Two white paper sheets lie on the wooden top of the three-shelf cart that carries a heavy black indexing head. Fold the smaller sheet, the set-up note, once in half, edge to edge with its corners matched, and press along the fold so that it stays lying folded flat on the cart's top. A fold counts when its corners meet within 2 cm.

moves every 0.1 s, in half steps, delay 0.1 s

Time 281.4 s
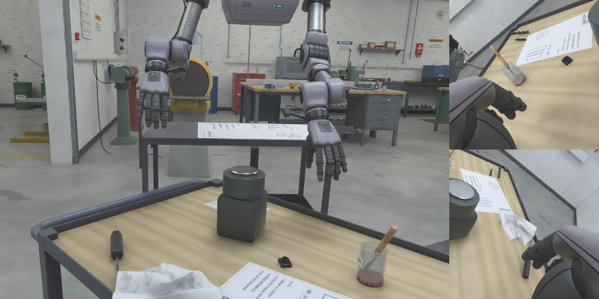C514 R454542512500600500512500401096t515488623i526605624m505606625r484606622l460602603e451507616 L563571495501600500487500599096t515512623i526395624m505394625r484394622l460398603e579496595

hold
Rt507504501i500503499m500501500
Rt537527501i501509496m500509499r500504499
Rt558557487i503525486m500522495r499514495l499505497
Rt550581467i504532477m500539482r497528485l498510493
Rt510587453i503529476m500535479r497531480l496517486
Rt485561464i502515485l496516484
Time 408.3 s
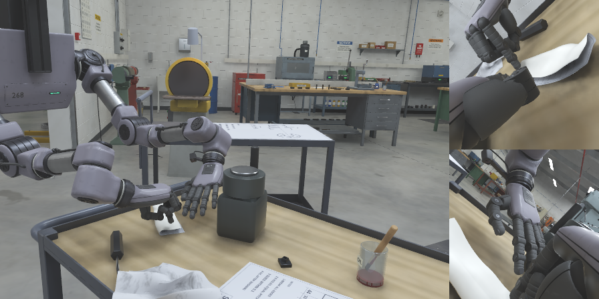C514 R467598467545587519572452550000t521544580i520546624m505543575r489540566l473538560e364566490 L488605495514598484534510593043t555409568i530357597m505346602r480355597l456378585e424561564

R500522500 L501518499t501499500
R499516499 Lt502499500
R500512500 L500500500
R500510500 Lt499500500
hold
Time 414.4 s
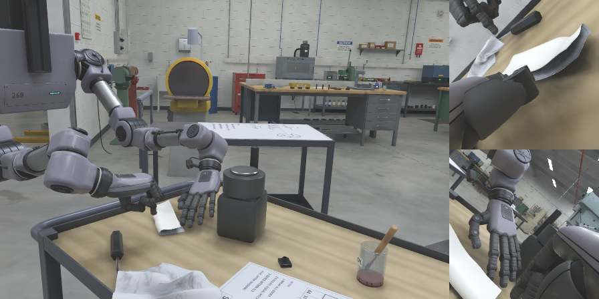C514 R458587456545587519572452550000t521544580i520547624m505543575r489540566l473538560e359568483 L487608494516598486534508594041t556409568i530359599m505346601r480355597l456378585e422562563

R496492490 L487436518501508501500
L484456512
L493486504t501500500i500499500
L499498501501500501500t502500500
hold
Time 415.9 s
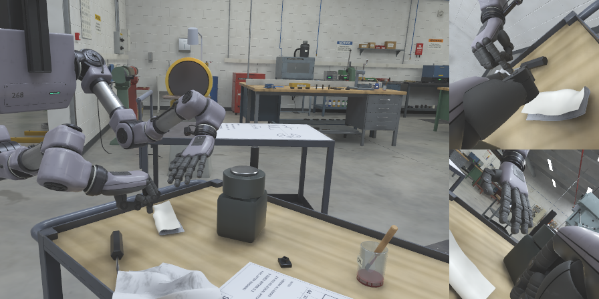C514 R457586454545587519572452550000t521545580i520547624m505543575r489540566l473538560e358567481 L479584501511598484543510590042t556409568i530355595m505347602r480355597l456378585e421564566

L493486504
Lt501500500i500501501
L500498500t502500500
hold
Lt499500500
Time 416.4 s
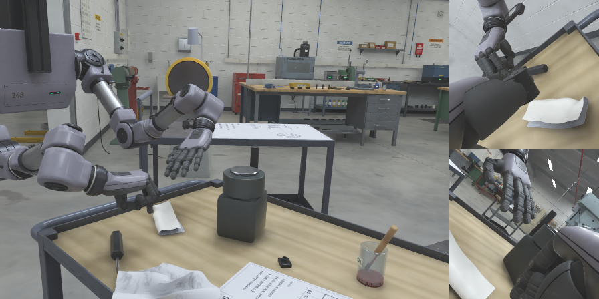C514 R457586454545587519572452550000t521545580i520547624m505543575r489540566l473538560e358567481 L477580502509598484544511589042t556409568i530357597m505347602r480355597l456378585e421565566

R503506506 L504508499
R509514516 L514522495500498497500
R513524526 L526538492500494497500
R517532533 L536552488499492496500t501500500
R520534533 L539556489499492496500t502500500
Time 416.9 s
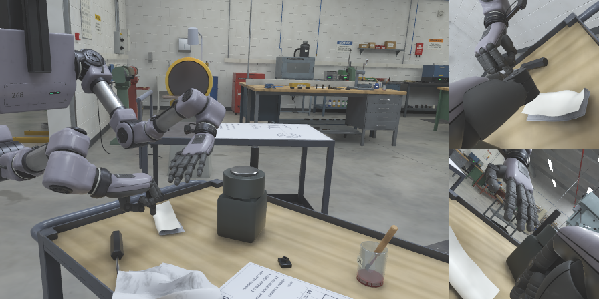C514 R458589457545587519572452550000t521545580i520547624m505543575r489540566l473538560e359568484 L480585501511598484542510590042t555409568i530357597m505347602r480355597l456378585e422564566

R519534529 L536556488499492496500
R516532520 L527550491499492496500t499501500
R512528510 L514546495499492499500
R510524505 L504540496499494499500
R508520503 L500532497
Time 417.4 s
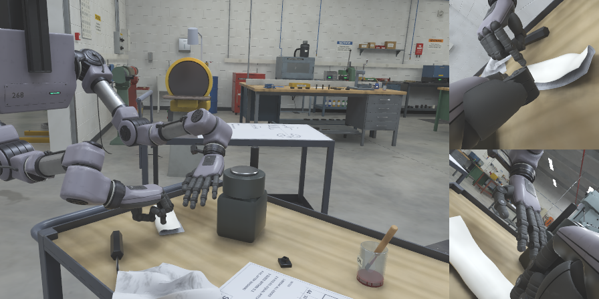C514 R463598464545587519572452550000t521545580i520547624m505543575r489540566l473538560e361568488 L488600498514598484535510593042t555409568i530357597m505347602r480355597l456378585e424562566

R508516503 L500518500500498500500t501499500
R508514503 L501508499t502499500
R507512502
R506512500 L500498500t499500500
R503510500
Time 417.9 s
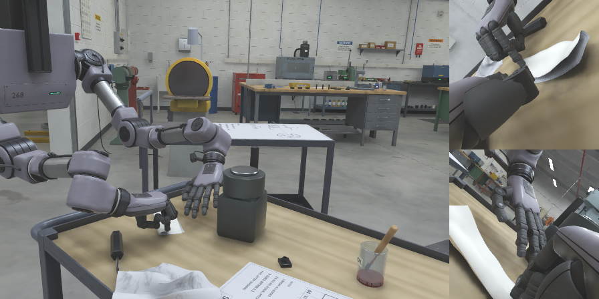C514 R465602464545587519572452550000t521545580i520547624m505543575r489540566l473538560e363566488 L488604497514598484533510594042t556409568i530357597m505347602r480355597l456378585e423563566

R501510501i500499500
R497508503
R496506507 Lt501500500
R494506511 Lt502500500
R494506514
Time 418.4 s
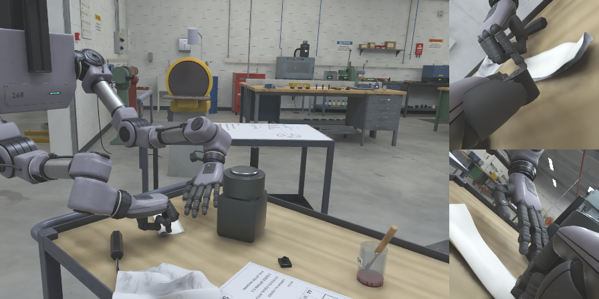C514 R466603465546587519572451550000t521545580i520547624m505543575r489540566l473538560e363566488 L489604497514598484533510594042t555409568i530357597m505347602r480355597l456378585e423563566

R494506514 Lt499500500
R494506514
R495504513
R498496507
R499486501 Lt501500500
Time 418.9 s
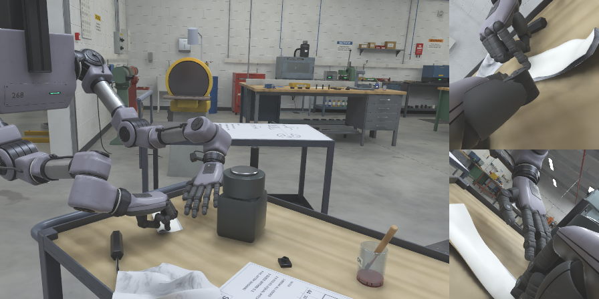C514 R465603468546587519572452550000t521545580i520547624m505543575r489540566l473538560e362569491 L488604497514598484533510594042t555409568i530357597m505347602r480355597l456378585e423563566

R500474500 Lt502500500
R501468501
R504468502 Lt499500500
R503476500
Ri500501500
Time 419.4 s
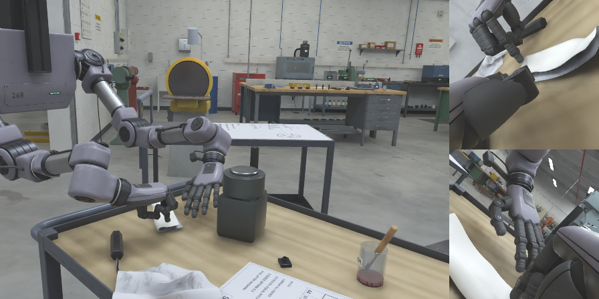C514 R465597468545587519572452550000t521545580i520547624m505543575r489540566l473538560e363569492 L488604498514598484533510594042t556409568i530357597m505347602r480355597l456378585e423563566

R500498500
Lt501500500
Ri500498500 Lt502500500
R495496494 L496494501
R486486483 L487480507500504500500t499500499
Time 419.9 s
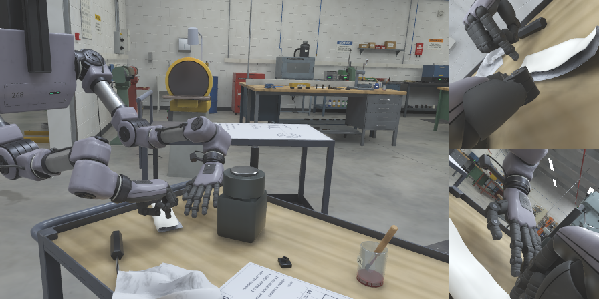C514 R465595468545587519572452550000t521545580i520547624m505543575r489540566l473538560e363568492 L488604498514598484533510594042t556409568i530357597m505347602r480355597l456378585e423563566

R480478472i500501500 L478464512500506500500
R474472467 L473452518501508501500
R473472465i500502501 L468448519500508503500
R476476468i500499500 L468448519501508504500t501500501
R481480474501498501500i500499500 L473454518503508503500t502500501
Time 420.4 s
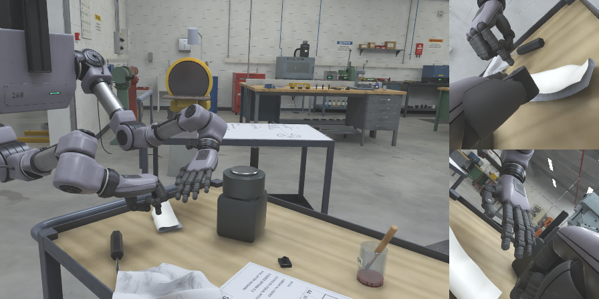C514 R460589461545587519572452550000t521545580i520547624m505543575r489540566l473538560e360569487 L482594501513598483538510592042t555409567i530357597m505347602r480355597l456378585e420567568

R486484483i500499500 L477460513501506501500
R491488487i500501500 L483468511500506503500t499500500
L486478508
L493484507501502501500
L497494503
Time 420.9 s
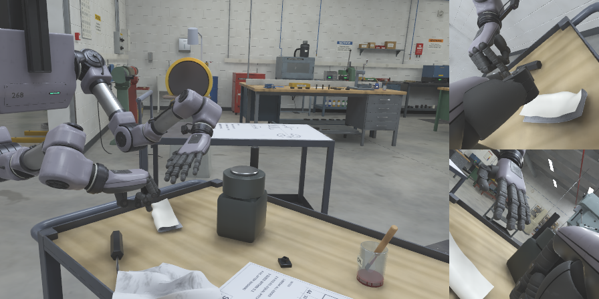C514 R456585456545587520572452550000t521544580i520546624m505543575r489540566l473538560e358568483 L476584505511598483543510589042t555408568i530357597m505347602r480355597l456378585e419568569

Lt501500500
Lt502500500
hold
R498502507501498501500 L503496503t499501500
R494504520503492503500 L508488512
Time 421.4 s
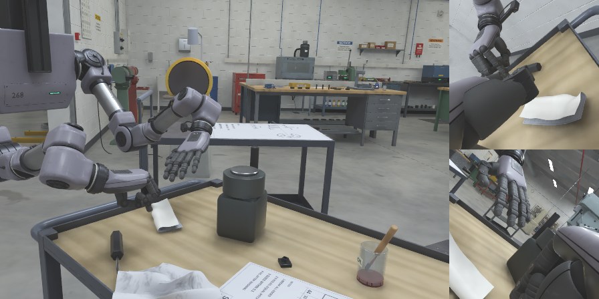C514 R456586457545587520572452550000t521544580i520545624m505543575r489540566l473538560e358568483 L476583505510598484544510589042t556409568i530357597m505347602r480355597l456378585e420568568

R489508535507486504500 L514484517499500501500
R486510546508482506500 L513482520
R484512556510478507500 L512484519t501499500
R481514562514474509500 L509488513501500501500t502499500
R482516566514474509500 L507492507
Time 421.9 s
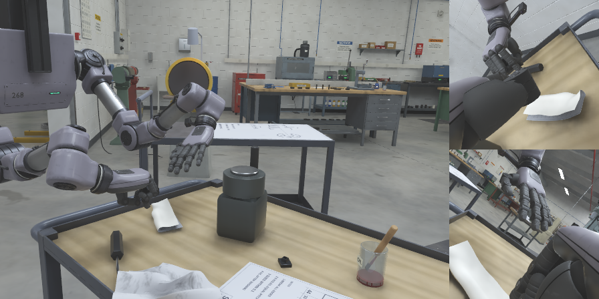C514 R453588467537588531567452557000t521544580i520545624m505543575r489540566l473538560e358569486 L479579509510598483544511589042t555409568i530357597m505347602r480355597l456378585e423567572

R486514567511476509500 Lt499500500
R493516572508482506500
R506518571
R513520564501498501500
R514520553 Lt501500500
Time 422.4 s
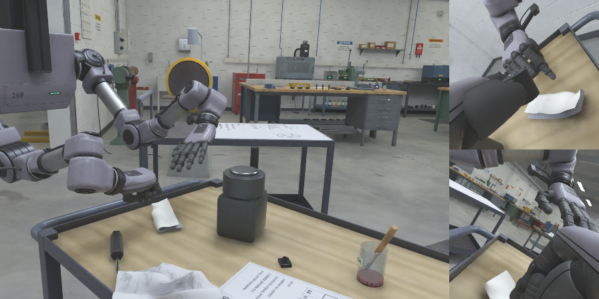C514 R450592487525586544559450564000t521544580i520545624m505543575r489540566l473538560e361571494 L480578510509598484544511589042t555409568i530357597m505347602r480355597l456378585e424566572

R511522539 Lt502500500
R511524523
R507526513 Lt499500500
R501522504
R500522500
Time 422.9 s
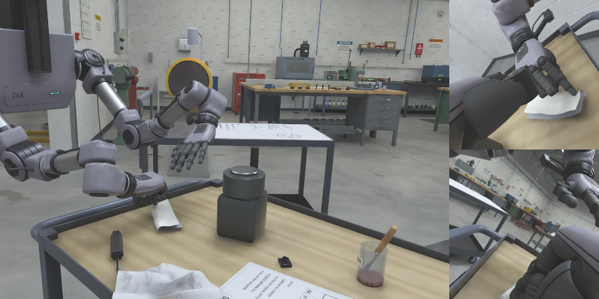C514 R453599496525586544559450564000t521544580i520545624m505543575r489540566l473538560e362572502 L480578510509598484544510589042t556409568i530357597m505347602r480355597l456378585e424566572

R499520499
R500516500 Lt501500500
R500514500 Lt502500500
R500510500i500502501
R499510499 Lt499500500
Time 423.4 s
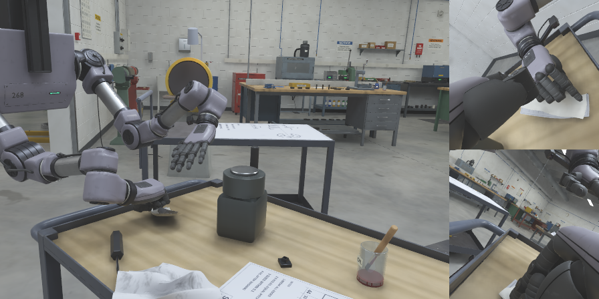C514 R453603497525586544559450564000t521544580i520546624m505543575r489540566l473538560e362572501 L480578510509598484544511589042t556409568i530357597m505347602r480355597l456378585e424566572

Ri500502501
R499508501
R500504503
R500498503 Lt501500500
R499490501 Lt502500500
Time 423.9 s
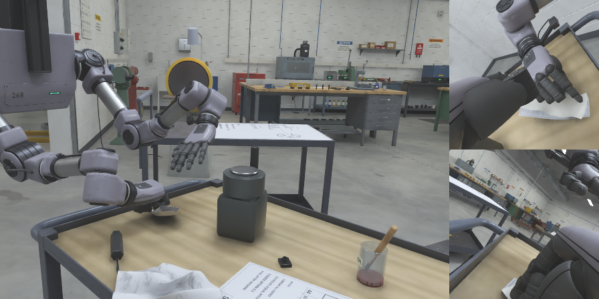C514 R453604496525586544559451564000t521544580i520548625m505543575r489540566l473538560e362572501 L480578510509598484544511589042t555409568i530357597m505347602r480355597l456378585e424566572

R499480501
R499468499i500499500 Lt499500500
R495456494
R486454483
R477458464
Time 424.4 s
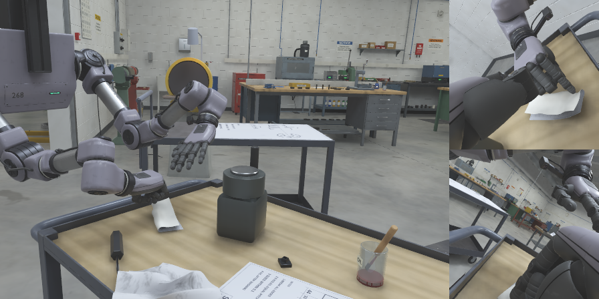C514 R452595495525586544559451564000t521544580i520547624m505543575r489540566l473538560e362573502 L480578510509598484544511589042t555408568i530357597m505347602r480355597l456378585e424566572

R472468455 Lt501500500
R472476455 Lt502500500
R477482464
R481488474 Lt499501500
R489492485
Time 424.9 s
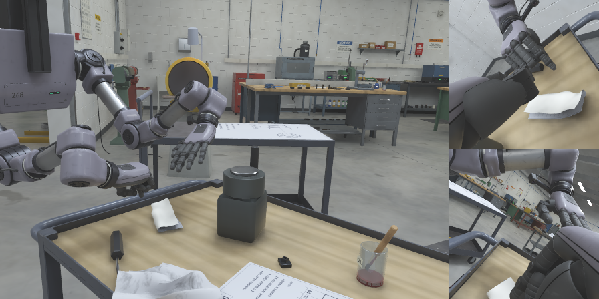C514 R445588485525586544559451564000t521545580i520547624m505543575r489540566l473538560e358573494 L479578510509598484544511589042t556409568i530357597m505347602r480355597l456378585e424566572

R497498494
hold
R500500500 Lt501499500
Lt502499500
R504504507 L503502503
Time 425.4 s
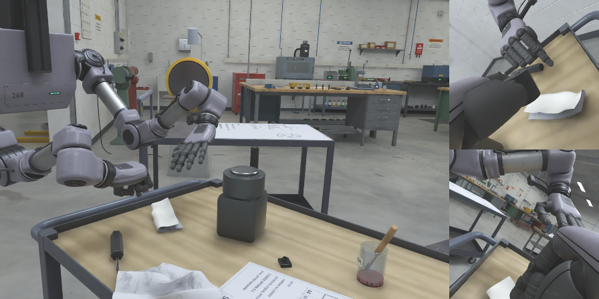C514 R444587483525586544559451564000t521545580i520547624m505543575r489540566l473538560e357573492 L480578510509598484544511589042t555409568i530357597m505347602r480355597l456378585e424566572

R516508520501500499500 L510504510499502499500t499500500
R529514536503502497500 L515508516
R535518549503504494500 L519512520499502499500
R535522549503504494500 L519514523499502499500
R533522544502502496500 L520514525500502497500t501500500
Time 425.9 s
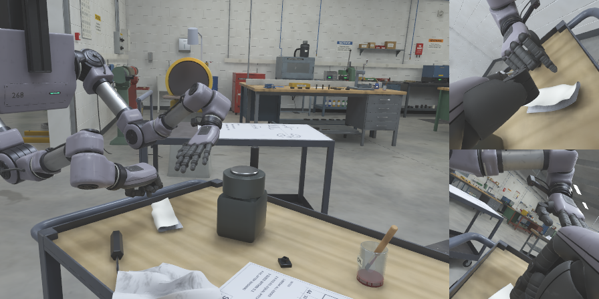C514 R451591492528585545559448561000t521545580i520547624m505543575r489540566l473538560e360573498 L483580514510598483545511589042t555409568i530357597m505347602r480355597l456378585e426566575

R526524531502502496500 L521516522500504497500t502500500
R518526516 L518520519
R510528507 L508524514499502499500t499500500
R504528502 L501528510
R499524499 L496528504499500499500
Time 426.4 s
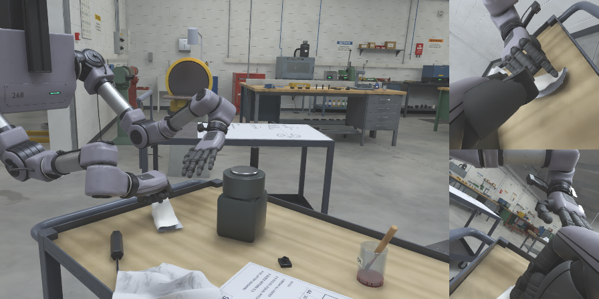C514 R456598498530583546558446560000t521545580i520547624m505543575r489540566l473538560e362572502 L487586519511598482547511587042t556409568i530357597m505347602r480355597l456378585e428567580

R499522499 L492530500
R499522499 L490528495t501500500
R499518499 L490526495t502500500
R500512497 L490524498
R503506494 L492522500t499500500
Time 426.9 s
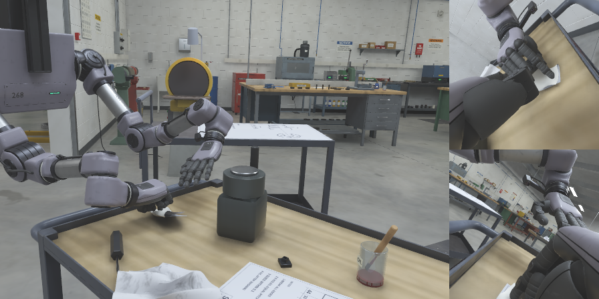C514 R456604498530583546558446560000t521545580i520547624m505543575r489540566l473538560e362573501 L485594519512598482547511587042t556409568i530357597m505347602r480355597l456378585e425570582

R505504487 L493518498
R505502482 L494518497
R505502479 L494516497
R508502479 L493514498t501500500
R506502483i500498499 L496510498t502500500
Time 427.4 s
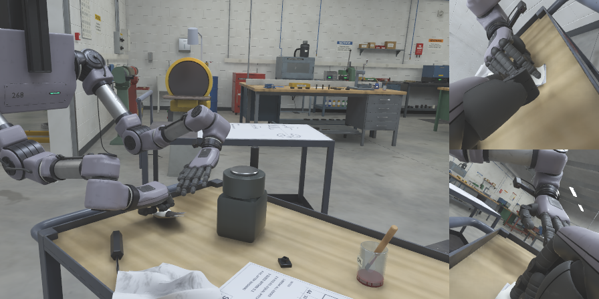C514 R457604494530583546558445560000t521545580i521549625m505543575r489540566l473538560e363570498 L483599518512598482547511587042t555409568i530357597m505347602r480355597l456378585e423572582

R505502487 L496508498
Ri500497499 L496506498t499500500
R500502497i500500501
Ri500499500
Ri500497499
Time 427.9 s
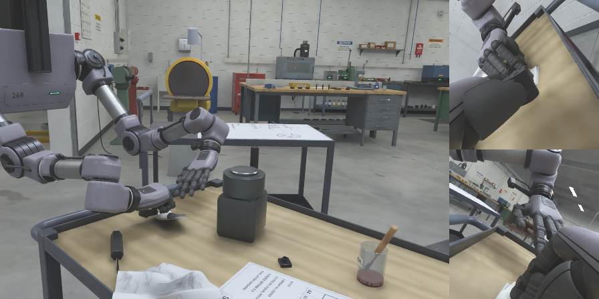C514 R458604491530583546558446560000t521545580i520548625m505543575r489540566l473538560e364568495 L482600518512598482547511587042t555408568i530357597m505347602r480355597l456378585e422573582

Lt501500500
Lt502500500i499506507
Ri500497499
Lt499501500i499506507
hold
Ri500497499
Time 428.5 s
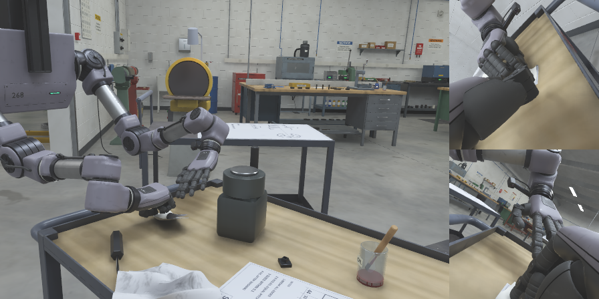C514 R458604491530583546558446560000t521545580i520547625m505543575r489540566l473538560e364568495 L482600518512598482547511587039t556409568i530363604m505347602r480355597l456378585e422573582

hold
Lt501499500
Lt502499500
hold
Lt499500499
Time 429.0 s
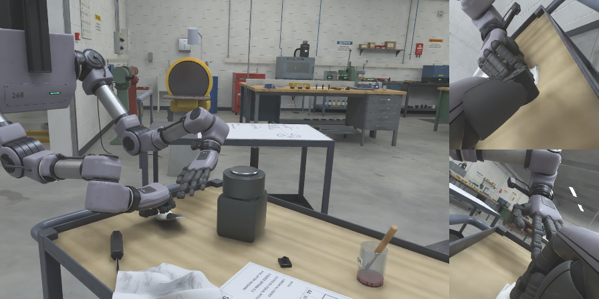C514 R458604491530583546558446560000t521544580i520547625m505543575r489540566l473538560e364568495 L482600518512598482547511587038t556409568i529364605m505347602r480355597l456378585e422573582

hold
Ri500497499
hold
L493506501t501500501
L480518505500496497500t502500501
L472526505
L467530503499496499500t499500500
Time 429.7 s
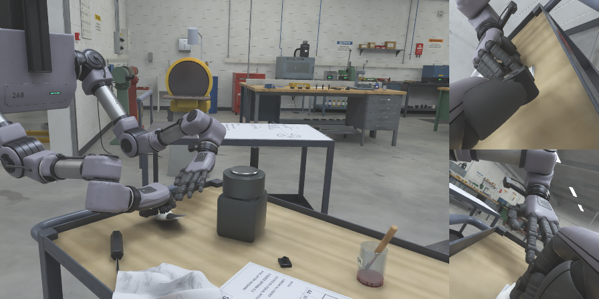C514 R459604491530583546558446560000t521544580i520547624m505543575r489540566l473538560e364568495 L480603519513597482546510588038t556409568i529364605m505347602r480355597l456378585e419575583

R500502500 L472524496499496499500
L476518489
L485514487
L493514493t501500500
L497514497t502500500
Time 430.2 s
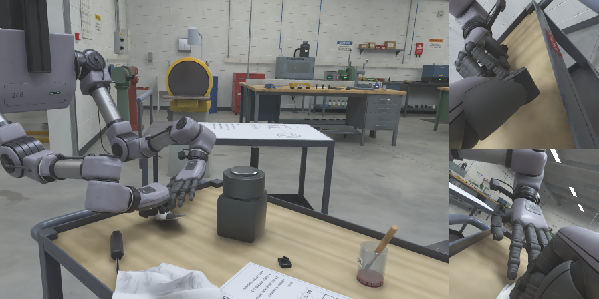C514 R458604491530583546558446560000t521544580i520546624m505543575r489540566l473538560e365568495 L474608517514597482544510589038t555409568i529364605m505347602r480355597l456378585e412580583

Ri500499500 L499514499
L499512499t499500500
L500512500
L499512501
R494504500
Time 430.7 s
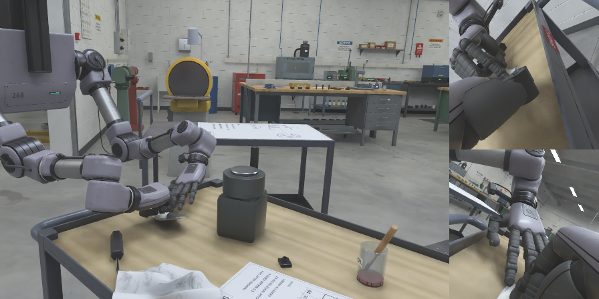C514 R459603491530583546558446560000t521544580i520545624m505543575r489540566l473538560e365568495 L474610517514597480544512589039t555409568i530361603m505347602r480355597l456378585e411581583

R492504497i500501500 Lt501500500
R490504495i500501501 Lt502500500
R487504495i500502501 L497506500
R486502494i500501500 Lt499500500
R488502493
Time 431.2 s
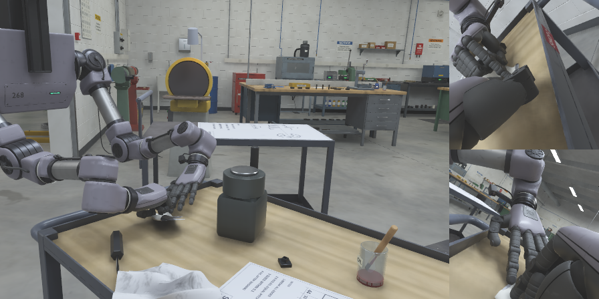C514 R457604490531583546558446560000t521544580i521549625m505543575r489540566l473538560e363569494 L474611516513597480544512589040t556409568i530360601m505347602r480355597l456378585e411581583

R489502494i500497499
Ri500496499
R496502498 Lt501500500
Ri500494498 Lt502500500
R497502500
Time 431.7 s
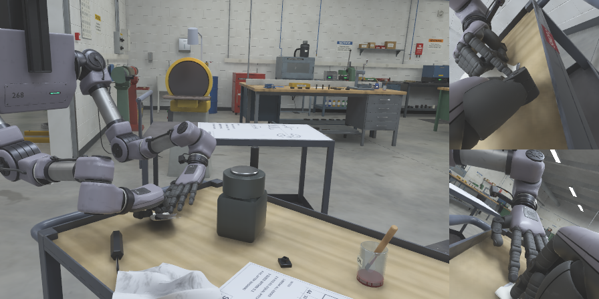C514 R455604489530583546558445560000t521545580i521550626m505543575r489540566l473538560e362570494 L474611516514597480544512589040t555409568i530360601m505347602r480355597l456378585e411581583

Ri499493498 Lt499501500
R496502498499502501500
R494502497i499493498
R492502494
R490502493i499493497 Lt501499500
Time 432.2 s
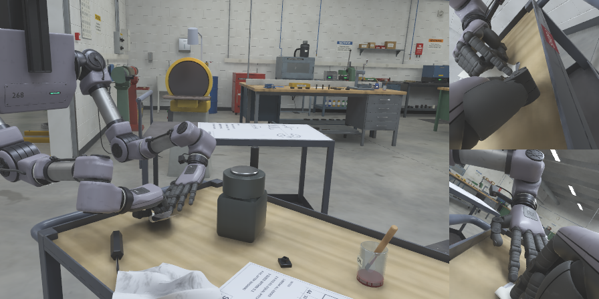C514 R455604488531584545559446560000t521545580i521548625m505543575r489540566l473538560e361571494 L474611516514597481544512589041t555409568i530360601m505347602r480355597l456378585e411581583

R490504493 Lt502499500i499505505
R493504496 Li499506505
R494504497i500497499 Lt499500500
hold
R497504500
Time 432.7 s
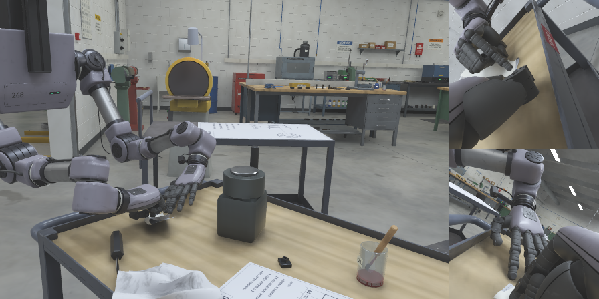C514 R453603487531584545559446560000t521544580i520544623m505543575r489540566l473538560e360571493 L473611516514597481544512589039t556409568i530361602m505347602r480355597l456378585e411581583

R499500501i500498499 L499500501500500500500
Ri500499499 Lt501500500
Lt502500500
Ri500499500 L501502501i499504504
Lt499500500i499505504
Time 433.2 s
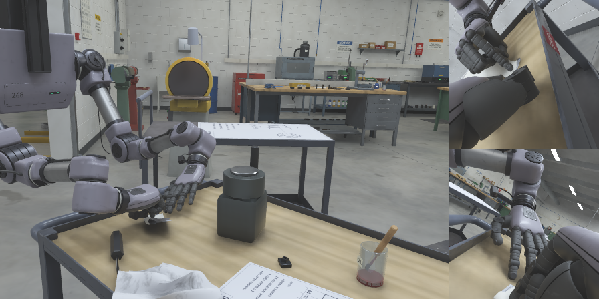C514 R453603487530584545559446560000t521544580i520544623m505543575r489540566l473538560e360571493 L473611516513597480544512589039t556409568i530363603m505347602r480355597l456378585e411581583

hold
R501502501i500502501
R501504501i500503501
R501506501501500499500i500503501 Lt501500500
R500506500i500502501 Lt502500500
hold
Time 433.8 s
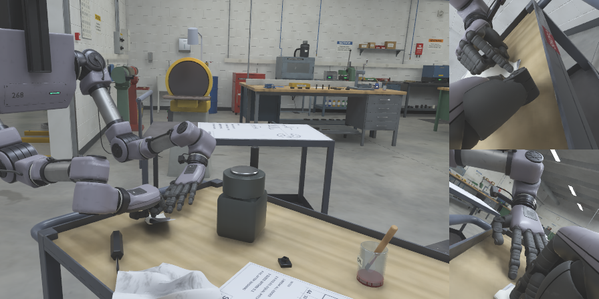C514 R453603487531583546559446560000t521544580i520546624m505543575r489540566l473538560e360571493 L473611516513597480544512589038t555409568i529364604m505347602r480355597l456378585e411581583

Lt499500500
R500506503
L500500503
R498504504 L503486500504502499500
R498504504499498501500 L503476494506506497500t501500500
L502480482t502500500
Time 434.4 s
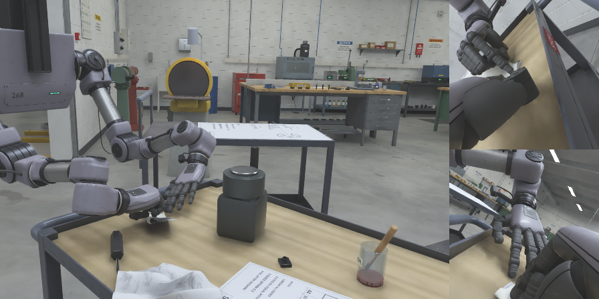C514 R453604487531583546559445560000t521544580i520548625m505543575r489540566l473538560e360571493 L473609516513597481545511589037t555409568i529366606m505347602r480355597l456378585e412580582

L498488472501502499500
R499504501i500499500 L497496473t499500500
L498500477
Ri500498499 L498508486
L497516494
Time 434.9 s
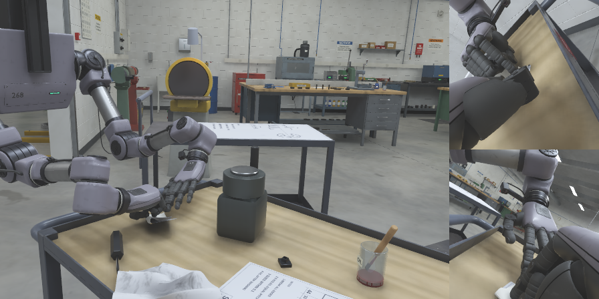C514 R453604487530584546559446560000t521544580i520548625m505543575r489540566l473538560e361571493 L474607510514597482547509588036t555409568i529368607m505347602r480355597l456378585e413577576

R499504501 L499520499t501500500
L497518500t502500500
L499516501
Ri500501500 L497518503t499501500
R494504500i500501500 L496516501
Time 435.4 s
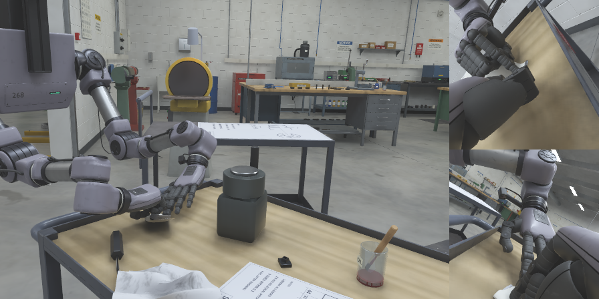C514 R454603487530584546559446560000t521544580i520545624m505543575r489540566l473538560e361571493 L474610509514597481547511588038t556409568i529365605m505347602r480355597l456378585e412577576

R492504497
R489506497
R489504497 Lt501499500
R489504497i500501500 Lt502499500i499506505
R489504497
